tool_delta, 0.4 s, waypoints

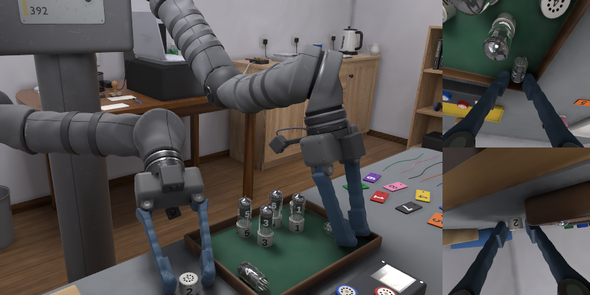R -40 325 411, 27 50 -82, 95 0 31, 34. L 207 320 515, 25 93 -27, 73 0 68, 25. Camera 346, 0 34 94, 100 -1 0

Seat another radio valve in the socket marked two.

R500500500500500500466 L500500500500500500475
